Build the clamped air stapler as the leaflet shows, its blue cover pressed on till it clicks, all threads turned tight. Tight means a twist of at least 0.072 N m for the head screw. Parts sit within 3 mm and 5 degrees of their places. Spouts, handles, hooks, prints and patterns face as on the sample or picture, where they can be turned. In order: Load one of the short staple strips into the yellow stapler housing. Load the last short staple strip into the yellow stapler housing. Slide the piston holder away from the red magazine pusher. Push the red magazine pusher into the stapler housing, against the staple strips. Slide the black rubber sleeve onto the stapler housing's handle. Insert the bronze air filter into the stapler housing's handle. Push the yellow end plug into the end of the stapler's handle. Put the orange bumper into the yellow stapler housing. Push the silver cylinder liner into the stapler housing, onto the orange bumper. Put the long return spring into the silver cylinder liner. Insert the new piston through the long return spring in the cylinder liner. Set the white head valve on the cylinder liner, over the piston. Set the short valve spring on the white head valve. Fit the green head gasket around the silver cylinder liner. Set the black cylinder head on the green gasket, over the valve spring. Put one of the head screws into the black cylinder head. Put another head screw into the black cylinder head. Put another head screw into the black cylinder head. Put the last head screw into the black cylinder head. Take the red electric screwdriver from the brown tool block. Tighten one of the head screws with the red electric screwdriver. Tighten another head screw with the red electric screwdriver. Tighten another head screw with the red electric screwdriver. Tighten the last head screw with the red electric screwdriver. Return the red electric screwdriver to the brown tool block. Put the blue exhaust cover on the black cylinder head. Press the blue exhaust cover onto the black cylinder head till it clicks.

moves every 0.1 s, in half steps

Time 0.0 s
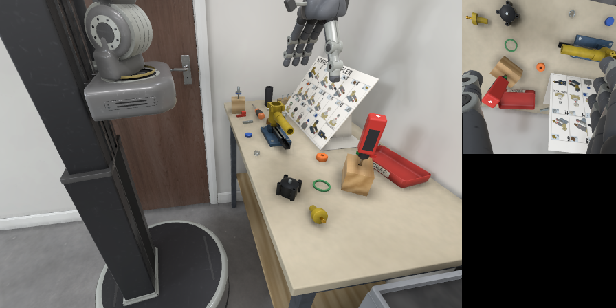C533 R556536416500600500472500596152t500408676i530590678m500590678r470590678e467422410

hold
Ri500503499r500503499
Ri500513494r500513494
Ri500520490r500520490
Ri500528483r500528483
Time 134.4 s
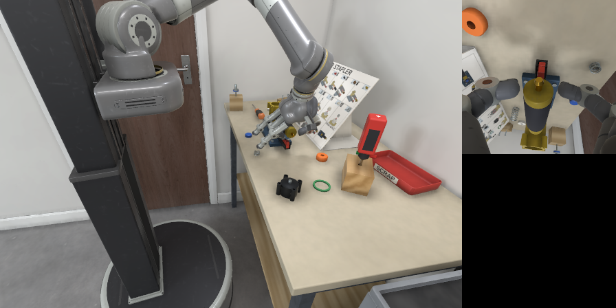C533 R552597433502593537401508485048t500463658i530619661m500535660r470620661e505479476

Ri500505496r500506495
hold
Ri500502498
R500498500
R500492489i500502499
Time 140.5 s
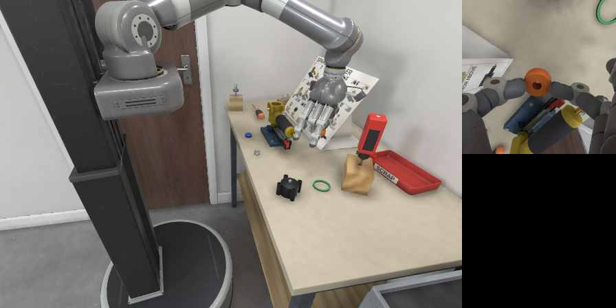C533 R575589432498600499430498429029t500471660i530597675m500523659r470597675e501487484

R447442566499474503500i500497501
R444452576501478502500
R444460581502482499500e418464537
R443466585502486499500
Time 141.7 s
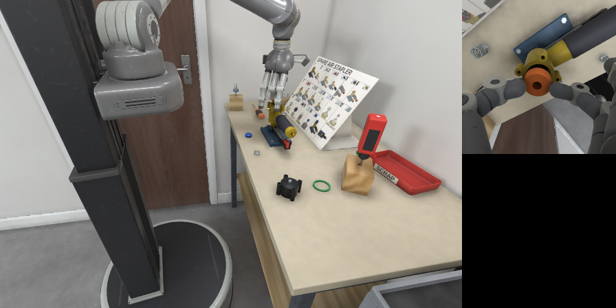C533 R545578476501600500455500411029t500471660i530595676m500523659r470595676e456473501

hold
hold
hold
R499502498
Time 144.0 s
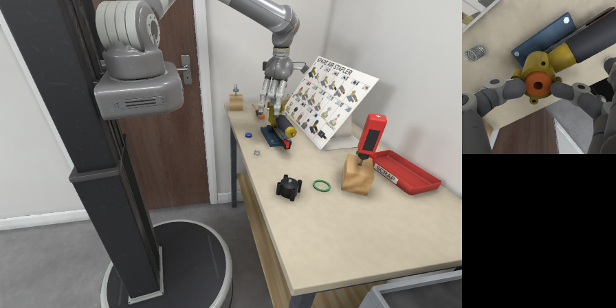C533 R545584476500600500455500411032t500470659i530595676m500526661r470595676e458476502

Rt500496499i500515492m500504499r500516491
Rt500498499i500517491r500520489
Rt500500499i500516490r500520488
Rt500501499i500514490r500515489
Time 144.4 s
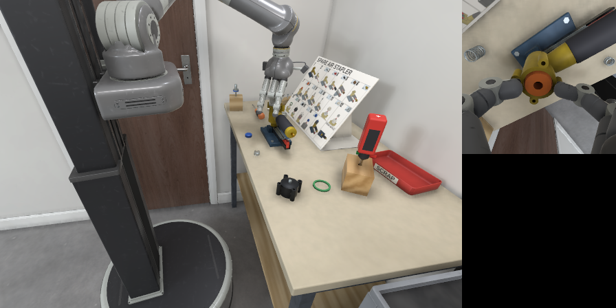C533 R545584476500600500455500411040t500467658i530611667m500530660r470614666e458476502

Rt500501500i500512491r500509492
Ri500509493r500506495
Ri500505496r500504497
hold
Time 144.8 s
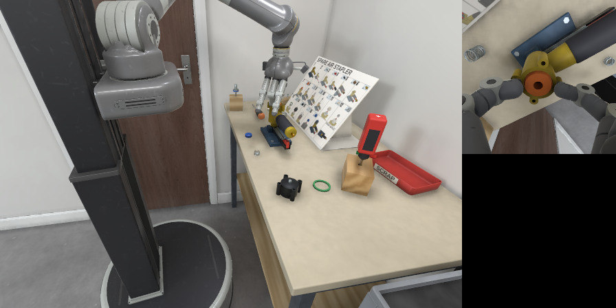C533 R545584476500600500455500411039t500468658i530623658m500530660r470624657e458476502

Ri500502499
R500496500
R499484498
R499470498r500502498
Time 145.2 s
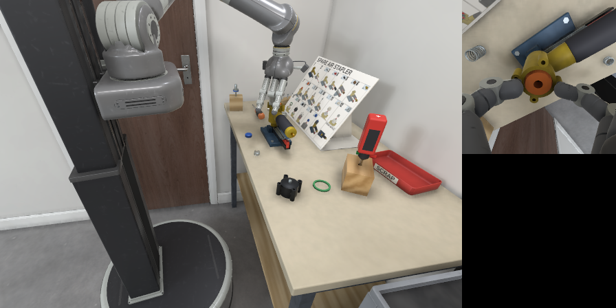C533 R545583476500600500455500411039t500468658i530624657m500530660r470623658e458475501

R500460500
R501454502t500497500i500502498m500504500
R501442504
R504428509501498497500t500497500
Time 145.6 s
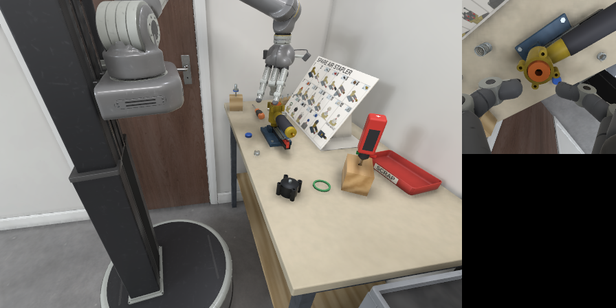C533 R545572476501600500455501411043t500466658i530623659m500532660r470623659e455469499

R512424530505498491500
R520426555507496486500e463480493
R526434571509496484500
R530442581509496484500
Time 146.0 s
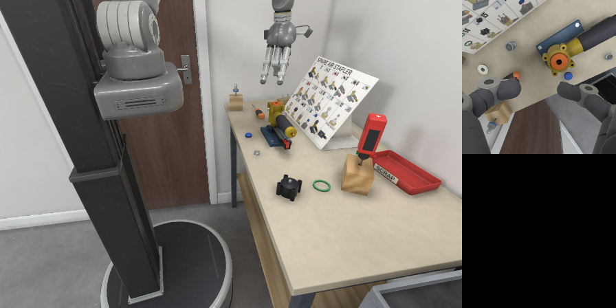C533 R549556486510599505458509410046t500465658i530623659m500534660r470623659e448463497

R533446584507496484500
R534450585507496484500
R533454588509496484500
R534456585509496484500
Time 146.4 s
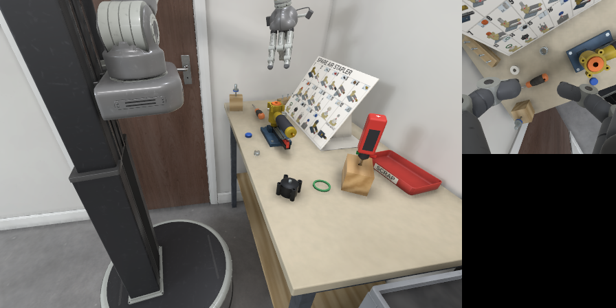C533 R557544506521597511462518409046t500465658i530623659m500534660r470623659e444465498

R531460578507496486500
R527466567506496489500
R520476550505498491500
R513484532504498494500
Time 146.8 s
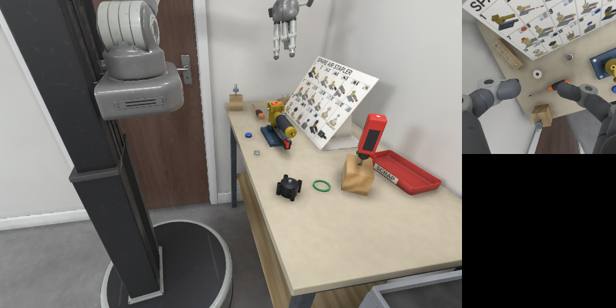C533 R563537521529595515466525409046t500465658i530623659m500534660r470623659e445467499

R506492515
hold
R500500500
hold
B501500500
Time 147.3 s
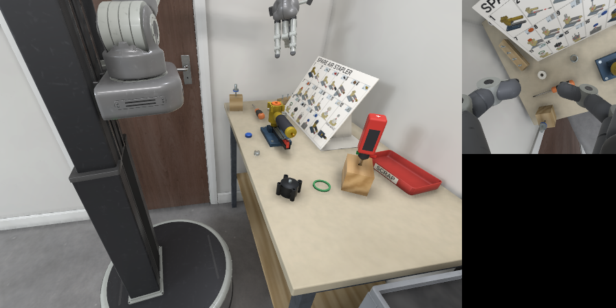C533 R564536523530594516467526409046t500465658i530623659m500534660r470623659e445467499

B508500500
B521500500
B536500500
B547500499
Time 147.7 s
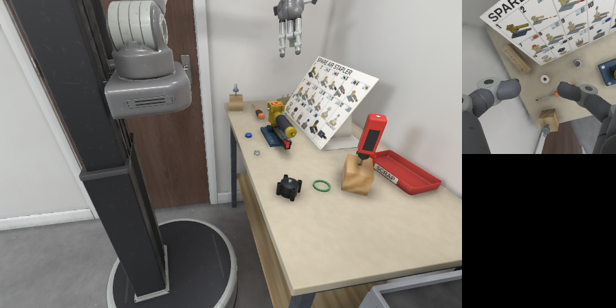C533 R571535525530594516467527409046t500465658i530623659m500534660r470623659e453467502

B555500499
B557500500
B555500500
B549500500
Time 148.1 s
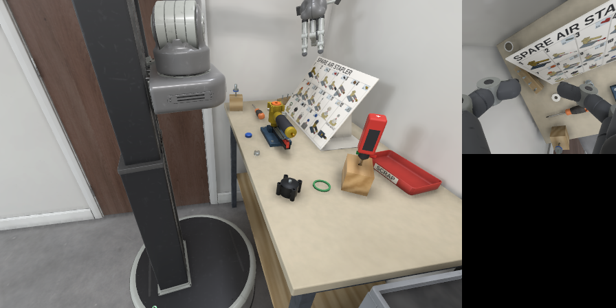C533 R596536532530594516467526409046t500465658i530623659m500534660r470623659e477467509

B540500500
B526500500
B511500499
hold
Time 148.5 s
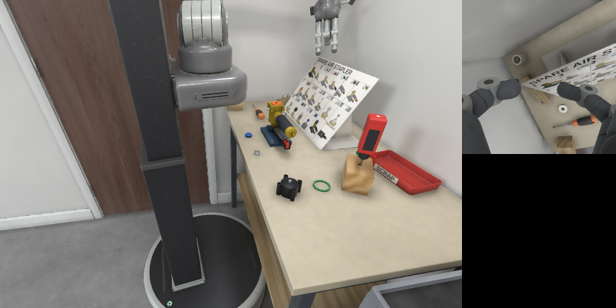C533 R608536535529594516467526409046t500465658i530623659m500534660r470623659e489467512

hold
hold
hold
hold
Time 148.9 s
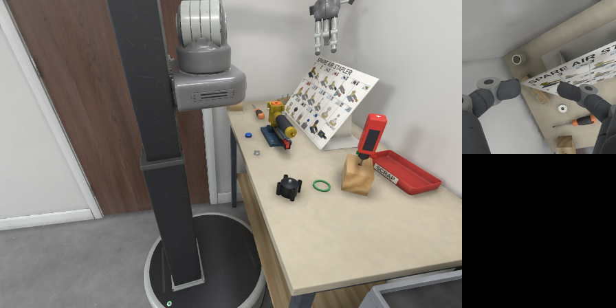C533 R607536535530594516467526409046t500465658i530623659m500534660r470623659e488467512

hold
R503498518502502499500
R507498540506504498500
R513498564507506495500
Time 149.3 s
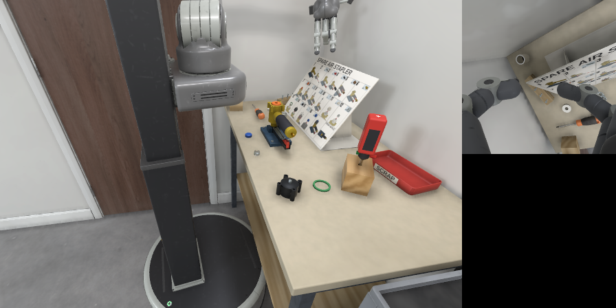C533 R608535539531594517465528410046t500465658i530623659m500534660r470623659e489469513

R515496582508508493500
R520498593510508492500
R523500601512506491500
R525502602513506489500
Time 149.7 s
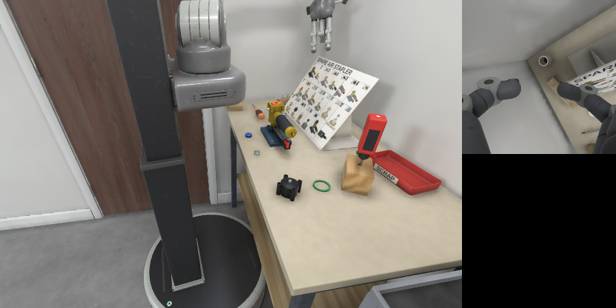C533 R611535556536591521462534414046t500465658i530623659m500534660r470623659e492477516

R527508601514504486500e517552517
R533520593512496480500e516558517
R540532579507490475500
R539538549500484474500
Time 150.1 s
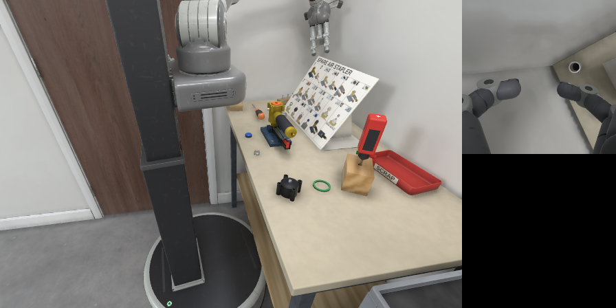C533 R618538578546585527467544417046t500465658i530623659m500534660r470623659e497489520

R532542520495482476500
R518542502493486481500
R506544493490492491500
R498546490487496501500
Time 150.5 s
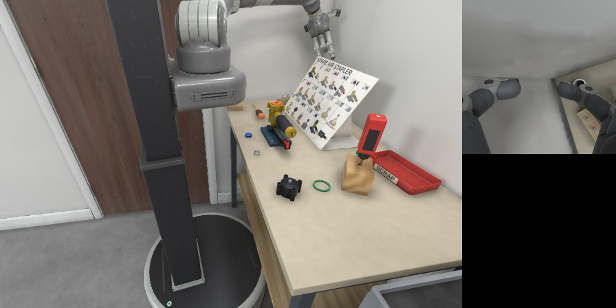C533 R624549582554579528483543411046t500465658i530623659m500534660r470623659e497496521

R496548489487498505500
R494548491488500507500
R492550490486502508500
R493550492486502508500e520530501
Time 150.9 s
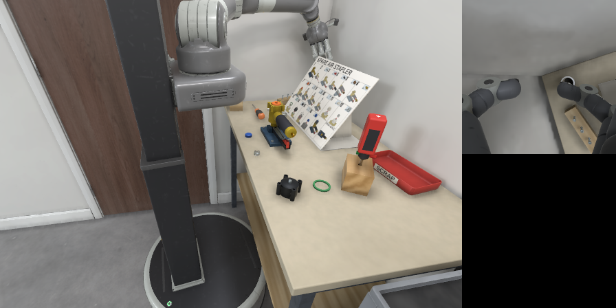C533 R622560580550584520481533407046t500465658i530623659m500534660r470623659e500500521

R493550492487502510500e523530499
R492550490487500510500e521530498
R492550490487500510500
R493550492487500510500
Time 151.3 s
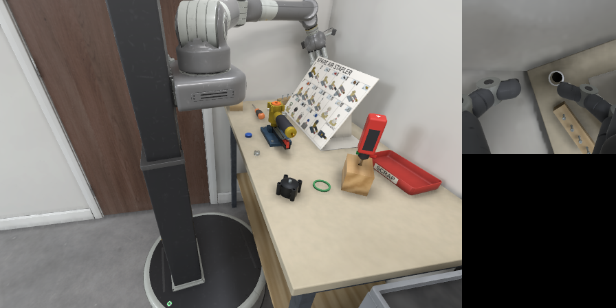C533 R621571578545589510479522405046t500465658i530623659m500534660r470623659e504507521

R493548492487500510500
R493550492486500508500
R493550492486502508500
R490552491487502510500
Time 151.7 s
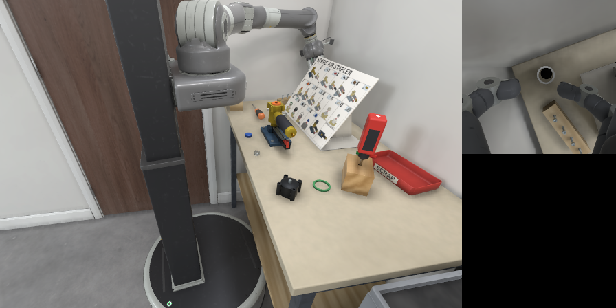C533 R619582576539592500477510403046t500465658i530623659m500534660r470623659e511513520

R492548490488500509500
R494542491490500508500
R494532496491500506500
R499518496495500504500
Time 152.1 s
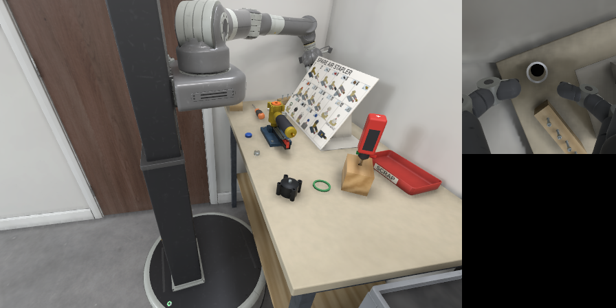C533 R617592574534594492476500403046t500465658i530623659m500534660r470623659e518518517

R500504500
hold
hold
R503514501
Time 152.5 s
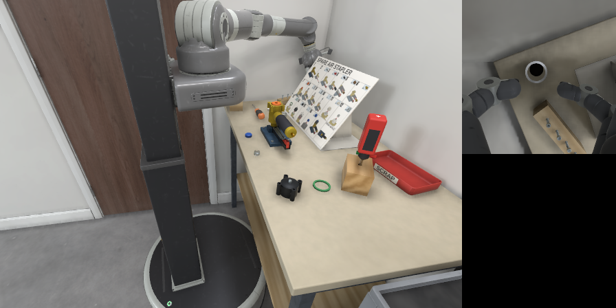C533 R617592574533594492476500403046t500465658i530623659m500534660r470623659e519518517

R506528500
R510540498
R510542498
R506536500
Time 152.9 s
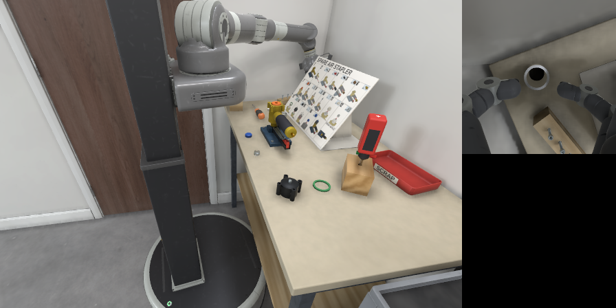C533 R619599574533594491476499403046t500465658i530623659m500534660r470623659e523522514

R504526500
R504520500
R504516499
R502510499
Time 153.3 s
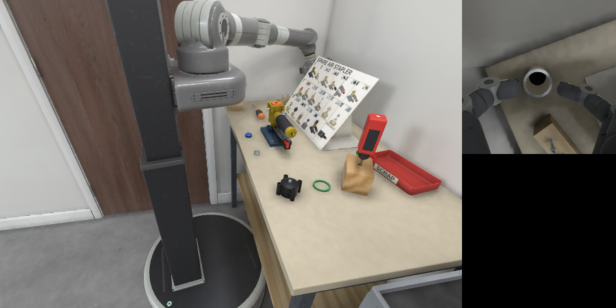C533 R620605574533594492476500403046t500465658i530623659m500534660r470623659e526525513

hold
hold
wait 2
Rt500502500i500502498m500496500r500502498
Rt500503500m500495500
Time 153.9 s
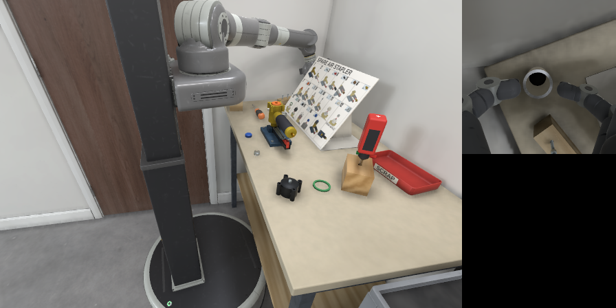C533 R620606574533594492476500403046t500465658i530623659m500534660r470623659e526525513

Rm500495500
Rt500506500m500495500
Rm500495500
Rt500505500m500495500
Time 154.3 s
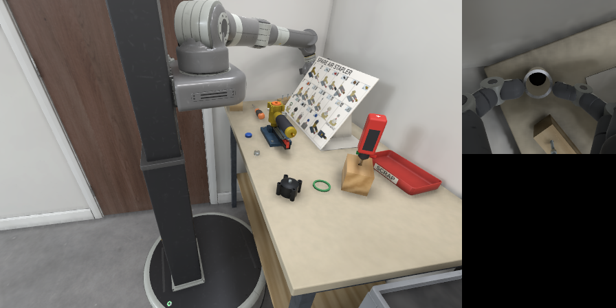C533 R620606574533594492476500403034t500470658i530622659m500527660r470622659e526525513

Rt500499500m500499500
Rt500501499i500501499m500495498r500501499
Rt500502499m500494498
Ri500500499r500500499
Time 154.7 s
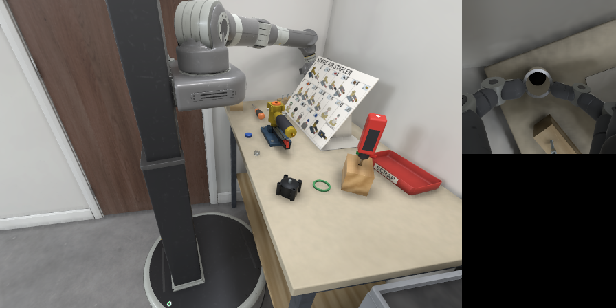C533 R620605574533594492476500403032t500470658i530621660m500525660r470621660e526525513

Rt500504499i500500499r500500499
Ri500501499r500501499
hold
Rt500504498
R502490499
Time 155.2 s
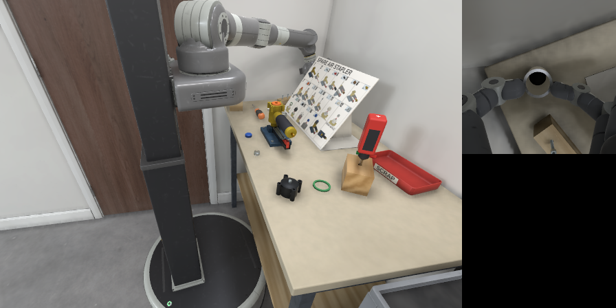C533 R620605574533594492476500403032t500470658i530618663m500525660r470618663e526525513

R502476499t500505498i500503498m500493498r500503498
R500458500t500506498i500502498m500492497r500502498
R498446501501500497500m500491496
R498444501503500497500t500507497i500499500m500490496e468478517
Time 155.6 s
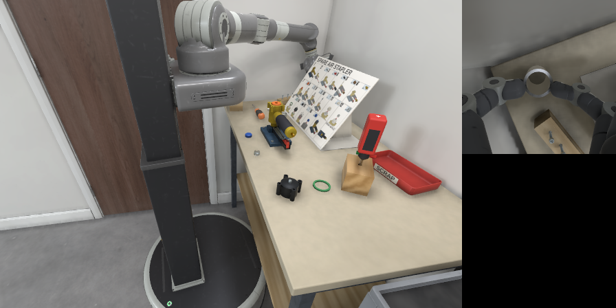C533 R620597574533594492476500403031t500471658i530619662m500525660r470619662e523521515

R497444503507502497500i500496503m500489495r500496503
R499446503509504496500
R499444503509502494500t500508496i500496503m500487494r500495503
R499446503509502494500
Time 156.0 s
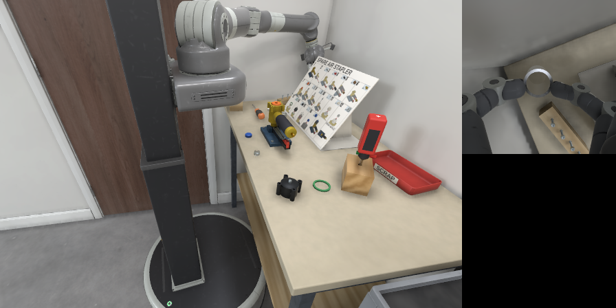C533 R620585575536593498475507403031t500471658i530615664m500525660r470615665e515515518

R500446504509502494500t500509496m500486494r500498501
R501446504509504494500t500510495i500499501m500485493r500499501
R501446504509504496500
R501446504507502497500t500511495i500498501m500483492r500499501
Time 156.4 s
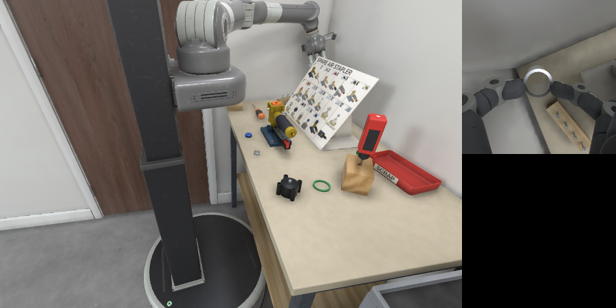C533 R620574576539592504473515405031t500471658i530614666m500525660r470613666e510508520

R501446504509502496500
R501446504509502496500t500512495i500498501m500482492r500498501
R500446504509502496500t500512494m500481491e484478502
R500446504509502496500
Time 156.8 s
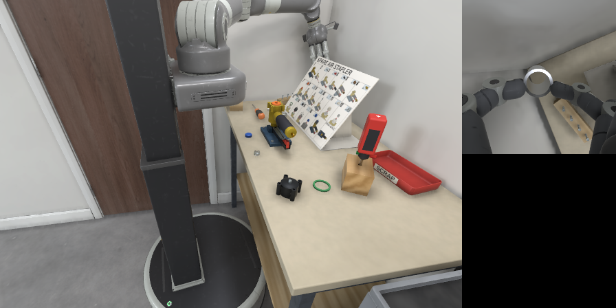C533 R620562577542590509473523407031t500471658i530612667m500525660r470611667e506501520

R501446504509502496500t500513494i500499501m500480490r500499501
R503446503509502496500t500514493i500498501m500479489r500499501
R501446502509502496500
R492446501508506499500i500498501m500477488r500498501
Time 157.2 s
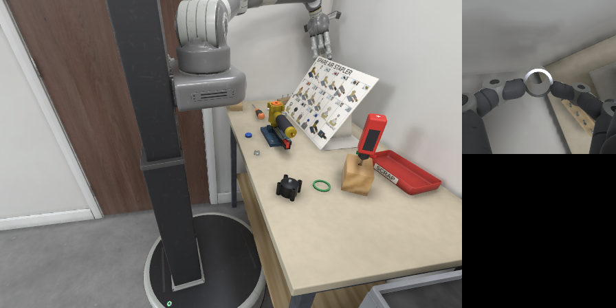C533 R621550578544588515472530409031t500471658i530609668m500525660r470610668e503495520

R480444493505508502500
R463448472500510504500t500515492i500499501m500476487r500498501
R446452451497512508500e444468501
R436462431495510509500t500517491i500498501m500475486r500499501e431468500
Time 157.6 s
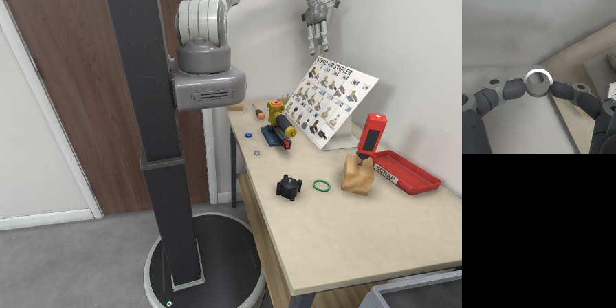C533 R613539572543589513464530412031t500471659i530609669m500525660r470608669e495488520

R436474416491506506500
R441486407491502504500i500498501m500474485r500498501
R443494404489500504500
R446500403489500504500t500518490i500499501m500472484r500498501
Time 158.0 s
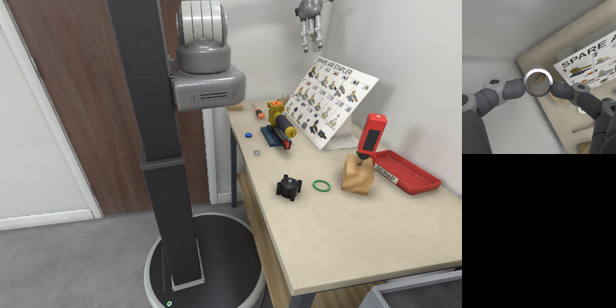C533 R601535556541591509462526411031t500471659i530607670m500525660r470607670e478480518

R449502404489500504500
R456504410491500504500e447482487
R462504420492500501500t500520489i500498501m500471482r500499501
R473506442492500501500
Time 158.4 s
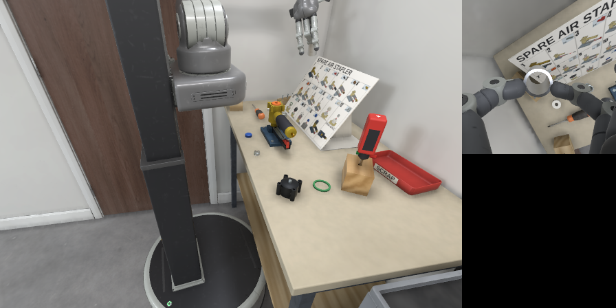C533 R590536534539592503462520410031t500471659i530606671m500525660r470605671e465475514

R481504462i500498501m500469482r500498501
R492502480496500501500
Rt500521488i500498501m500468481r500498501
hold
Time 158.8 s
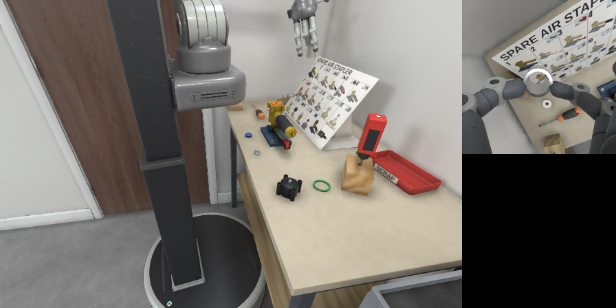C533 R587536528539592501462517409031t500471659i530604671m500525661r470603672e463474513

R500500500498500501500t500522487i500498501m500467479r500498501
hold
Rt500523486i500498501m500466478r500498501
B499500500
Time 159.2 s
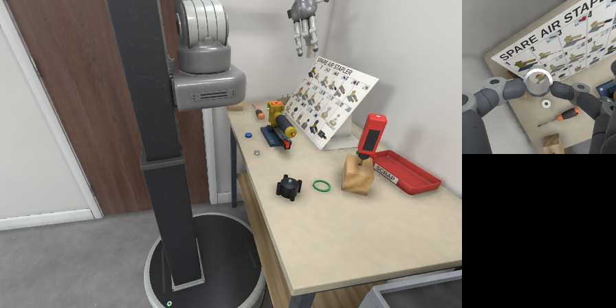C533 R587536528538592500462516409031t500471659i530602672m500525661r470602673e463474513

Rt500524486i500498501m500465477r500498501 B492500500
B479500500
Rt500525485i500498501m500464476r500498501 B464500500
R493494499 B452500500
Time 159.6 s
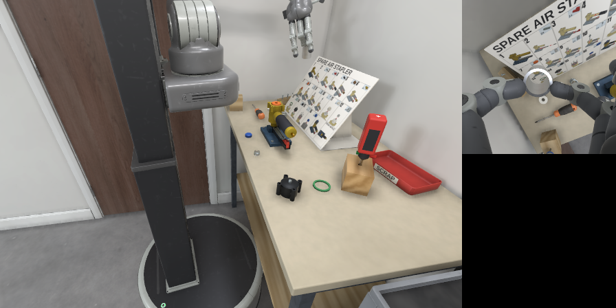C533 R582537527538593500462516409030t500471659i530600673m500524660r470600673e455474511

Rt500526484i500498501m500463475r500498501 B445500500
B443500500
Rt500527483i500498501m500462473r500498501 B446500500
B452500500
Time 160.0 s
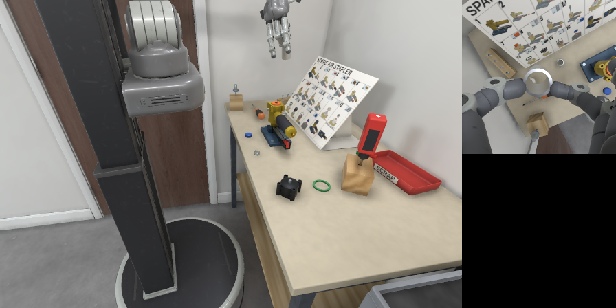C533 R555536519538592500462516409030t500471659i530599674m500525660r470598674e431474504

Rt500527482i500498501m500461472r500498501 B463500500
B477500500
Rt500528481i500498501m500460471r500498501 B491500500
hold
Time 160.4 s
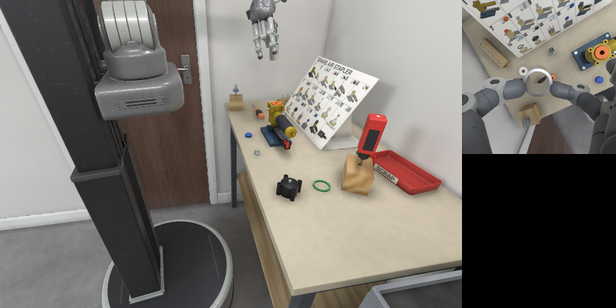C533 R544536516539592501462516409030t500471660i530597675m500524660r470597675e420474501

R503502501501500502500
hold
Rt500529480i500498501m500460471r500499501
hold
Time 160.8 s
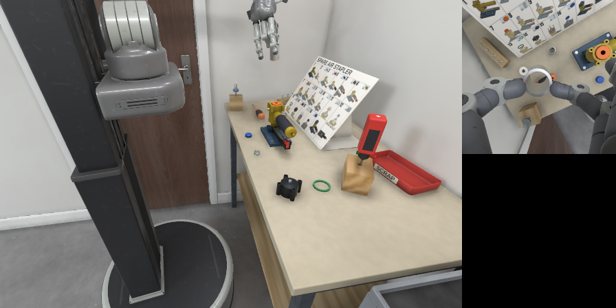C533 R545536516538593501462516409030t500471660i530596675m500524660r470596676e421474501

hold
R499508481498500501500
R499518460496502501500
R500530440494504502500
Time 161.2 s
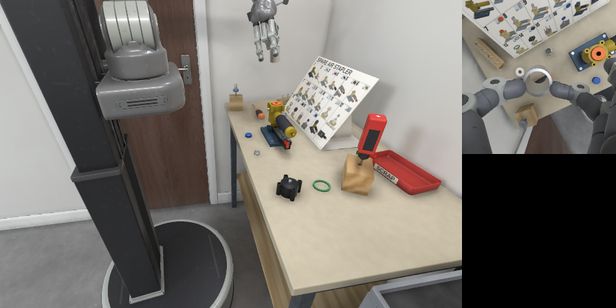C533 R545538512537593499461515409030t500471660i530595676m500524660r470595676e421474501

R499538423493504505500
R499546412493504505500
R501550405491506504500
R499556406489506504500
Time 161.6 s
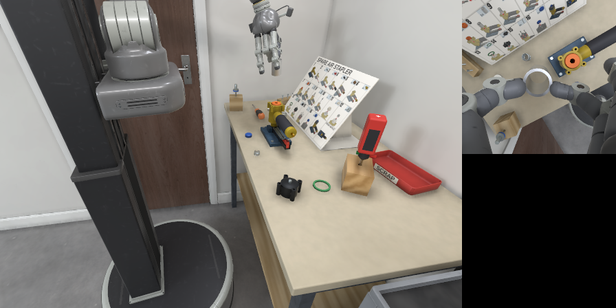C533 R545548493534594493458509410030t500471660i530595676m500524660r470595676e423474502

R498560415490506506500
R499562427491506504500
R499562444491504504500
R500552468493504503500
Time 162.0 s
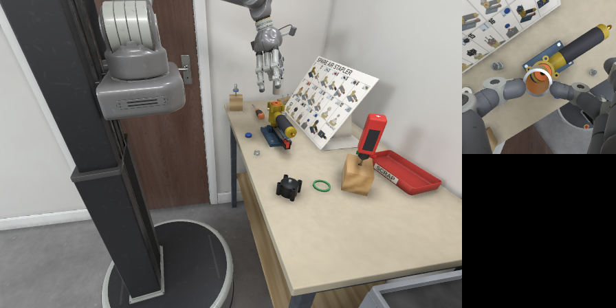C533 R544562477531594485454501411030t500471660i530595676m500524660r470595676e428478504

R500538489
R499520498
hold
hold
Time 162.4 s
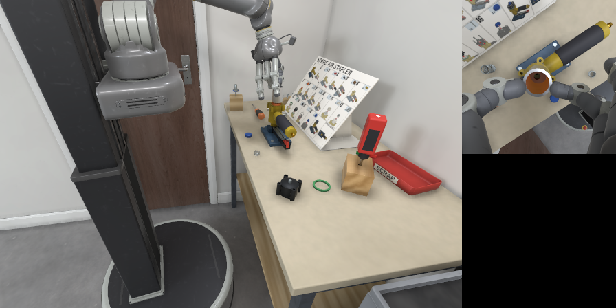C533 R544567476530594484453499412030t500471660i530595676m500524660r470595676e429481505

hold
R500500500499500498500
hold
R500502500501500497500t500529479m500460472r500499500
